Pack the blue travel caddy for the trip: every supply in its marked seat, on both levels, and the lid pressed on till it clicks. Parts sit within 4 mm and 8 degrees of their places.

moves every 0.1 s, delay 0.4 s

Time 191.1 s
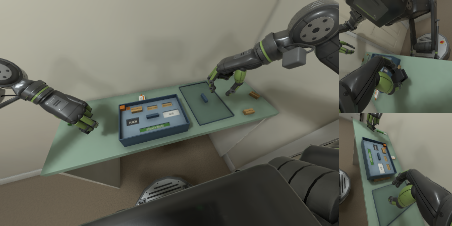C552 R545566328500600500413500549035t515522625i524572625m507572625r490540566l479539559e625546281 L425590309507598520411497546028t516474624i524430625m507430625r490457556l478458551e372560249 E485552

L526499511501520500500
L526499511500519500500
L526499511500519500500e525490529
L525500510500519500500e523480525
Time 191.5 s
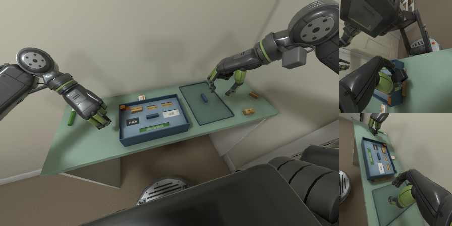C552 R545566328500600500413500549035t515522625i524572625m507572625r490540566l479539559e625546281 L436590313512598517428497570028t516474624i524430625m507430625r490457556l478458551e379560264 E485552

L524502510501518500500e525479525
L522505509501516500500e524485521
L513512504501510500500e515492513
L504517501500504500500e505502503
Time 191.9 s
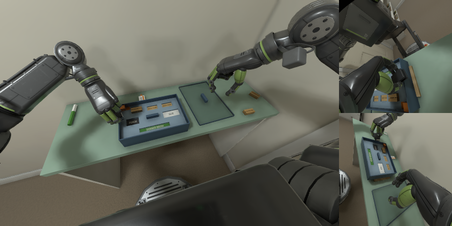C552 R545566328500600500413500549035t515522625i524572625m507572625r490540566l479539559e625546281 L448590318517598512452497588028t516474624i524430625m507430625r490457556l478458551e390559277 E485552

L499514499e501504501
L499507499e500502500
Le500503500
hold
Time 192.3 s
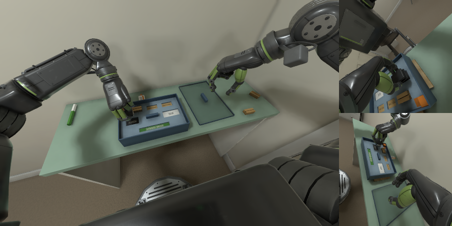C552 R545565328500600500413500549035t515522625i524572625m507572625r490540566l479539559e624545281 L457593322519598509473497596028t516474624i524430625m507430625r490457556l478458551e398552285 E485552

hold
L499500499
hold
hold
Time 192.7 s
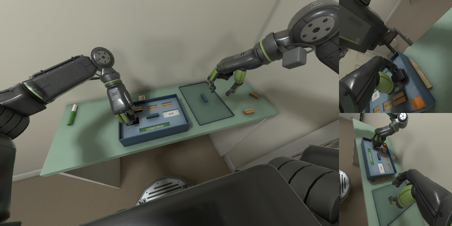C552 R545566328500600500413500549035t515522625i524572625m507572625r490540566l479539559e625546281 L457597322519598508473497596028t516474624i524430625m507430625r490457556l478458551e399554286 E485552

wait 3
L499498498
hold
L499499498
hold
hold
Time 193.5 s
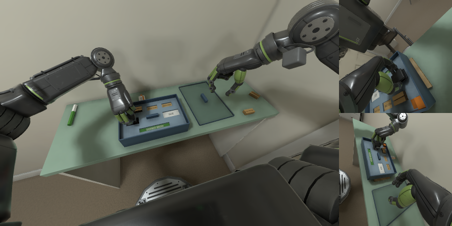C552 R545566328500600500413500549035t515522625i524572625m507572625r490540566l479539559e625546281 L457598322519598509473497596028t516474624i524430625m507430625r490457556l478458551e398554285 E485552

L501499498502501501500
L502499498503501502500t501476492
L502498497504501502500
L503498497504501502500
L503499498504501502500
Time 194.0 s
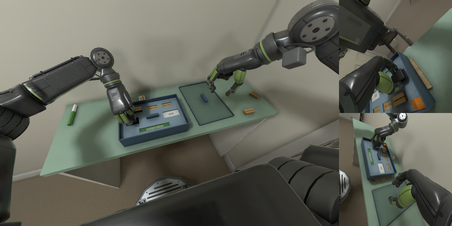C552 R545566328500600500413500549035t515522625i524572625m507572625r490540566l479539559e625546281 L457598322519598509473497596028t516474624i524430625m507430625r490457556l478458551e398554285 E485552

L503500498503501502500
L501502498502501502500
L501504498502501501500
L502504497
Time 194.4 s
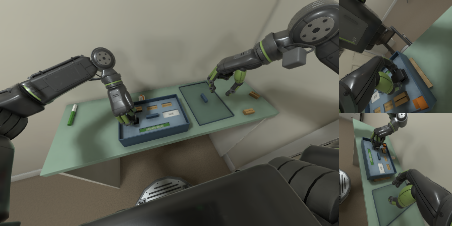C552 R545566328500600500413500549035t515522625i524572625m507572625r490540566l479539559e625546281 L458597321516598513475491596028t516474624i524430625m507430625r490457556l478458551e398553285 E485552

L503502496
L504500496
L505499496499500499500
L501500499495500495500
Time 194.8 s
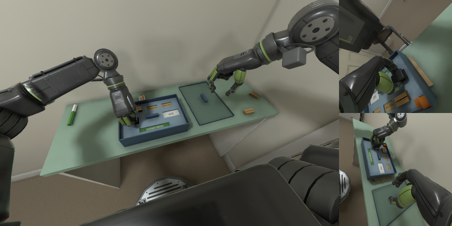C552 R545566328500600500413500549035t515522625i524572625m507572625r490540566l479539559e625546281 L459599321514598517477487596028t516474624i524430625m507430625r490457556l478458551e398553285 E485552

L497501502493500492500
L495502502495500494500
L495501501
L496499500
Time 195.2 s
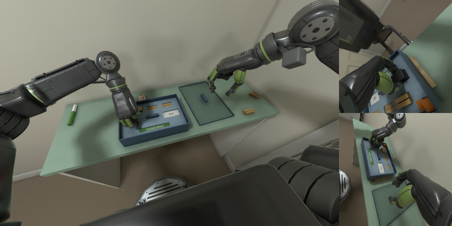C552 R545566328500600500413500549035t515522625i524572625m507572625r490540566l479539559e625546281 L461599320514598517477487596028t516474624i524430625m507430625r490457556l478458551e398554286 E485552

L498499500
hold
hold
L499499499
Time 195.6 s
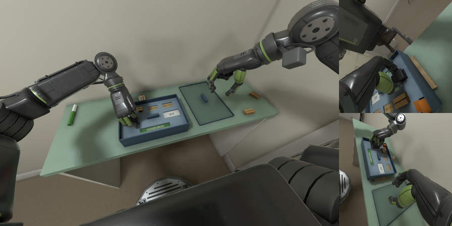C552 R545566328500600500413500549035t515522625i524572625m507572625r490540566l479539559e625546281 L460600321522597510476496597028t516474624i524430625m507430625r490457556l478458551e399556285 E485552

hold
hold
R509503504501501499500t500489500i500511500m500511500 L499500499
R520507511502503498500 Lt502482495i499510497m499510496
R531511517503505498500 Lt501494499i499503499m500503499
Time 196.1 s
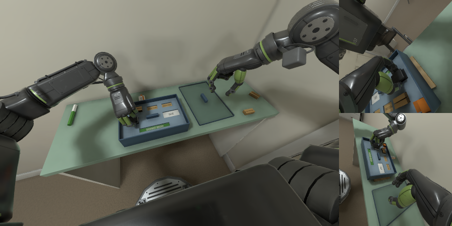C552 R545566328500600500413500549035t515522625i524572625m507572625r490540566l479539559e625546281 L460600321522597510476496597028t515474624i524430625m507430625r490457556l478458551e398556285 E485552

R538514521504506497500 Lt500501500i500499500m500499500
R540515523504506497500 Lt500503500i500497500m500497500
R541516524504507497500 Lt500503500i500496500m500496500
R541516523504507496500
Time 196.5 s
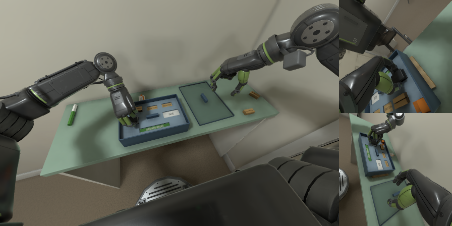C552 R551568332502600502414501551054t514513625i524581625m507581625r490540566l479539559e626548279 L460601321522597510476496597029t516474624i524430625m506430625r490457556l478458551e398557285 E485552

R541515523504506496500 L499498499t500502500i500499500m500499500r500501501l500501501
R540515523504506496500 L500489499i500501500m500501500r500502502l500501502e501493501
R540515523504507496500e501506495 L500477499r500501504l500501503e502486500
R540515523504507496500 L500463499t500501500r500501503l501501506e502480502
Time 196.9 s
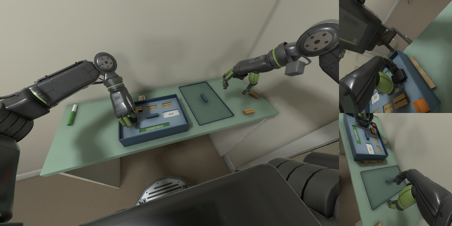C552 R568575342506600507420501560057t515511625i524583625m507583625r490540566l479539559e628553272 L459601321522597510476496597036t516477624i524427625m506427625r490457556l478458551e398557285 E485552

R541515523504506496500 L499454498r500501506e503477502
R540515523504506495500 L498447497500498500500r500501505e502473500
R540517523503507495500 L496448496499495500500r500500504l500500502e500473497
R539517523503507496500 L492457493499489501500r500500502l500500502e494480493
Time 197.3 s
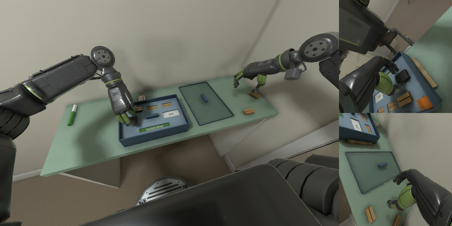C552 R586583353512599511426502567057t515511625i524583625m507583625r490540566l479539559e629555269 L459594321522597510476496597037t515479624i524427625m506427625r490459559l478460553e398553285 E485552

R538518523503506496500 L489469491499483501500r500500502e487486488
R535521521503505496500 L486482490499481501500
R530522518503505496500 L486490490499481501500l500501501
R521520512503504497500 L487496490499481501500
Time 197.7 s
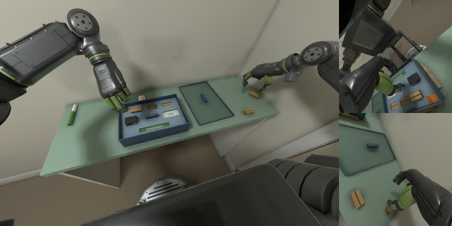C552 R602589362519597513432503573057t515511625i524583625m507583625r490540566l479539559e628555269 L459575320521597510472496596037t515479624i524427625m506427625r490460564l479460558e399543285 E485552

R511516507502502498500 L487498490498481501500
R504510503 L487499489498481501500
R501505500 L487499490499481501500e482499478
R500501499 L486499490499481501500e483497477
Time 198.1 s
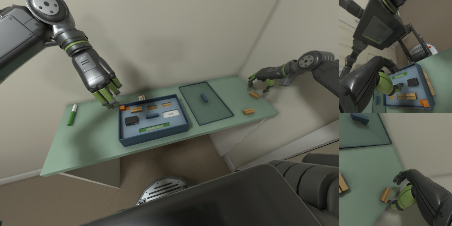C552 R620600373526596515439504579057t515511625i524583625m507583625r490540566l479539559e627553273 L453566317515598514445496584037t515479624i524427625m506427625r490460566l478461560e391539278 E485552

L486499490498481500500e484498477
L487499490498481500500
L487500491498481500500
L487499491498481500500
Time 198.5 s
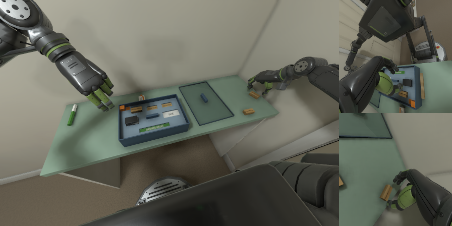C552 R622604374527595516440504580057t515511625i524583625m507583625r490540566l479539559e627553275 L447566313509598516424496565037t515479624i524427625m506427625r490460566l478461560e383539270 E485552

L486499491498481500500
L486499490498482500500
L486499490498482500500
L487499491499481500500
